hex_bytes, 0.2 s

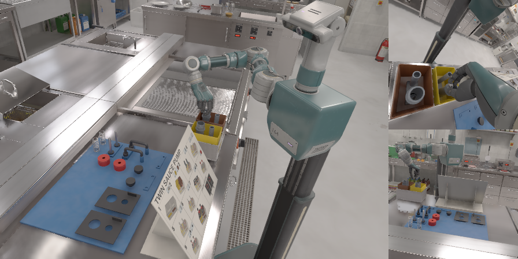R 101 682 1150, 0 100 0, 64 0 -77, 8, tips 15 36 124, 24 60 126, 6 59 124, -10 41 62, -21 40 55. Base. Camera 892, 5 57 82, 100 -8 0

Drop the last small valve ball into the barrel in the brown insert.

A477D282C8088008CFFFF800800800800800800800800800800800800800800800800800800
